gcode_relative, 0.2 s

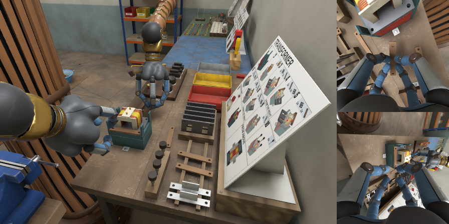R 476 -237 185, -6 71 -70, 66 56 50, 35, tips 0 -28 179, 27 0 179, 0 27 179, -27 0 179. L 491 86 78, 7 -27 -96, -93 -38 3, 18, tips 0 19 178, 20 -2 178, 2 -19 178, -20 3 177. Base. Camera 788 -573 542, -27 77 -58, 95 32 0

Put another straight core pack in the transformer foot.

T1 G91 G1 X0.0 Y0.0 Z0.0 A0.0 B0.0 C0.0 S35.8
T2 G91 G1 X-4.0 Y-10.1 Z9.6 A-3.2 B-2.7 C-6.7 S3.5
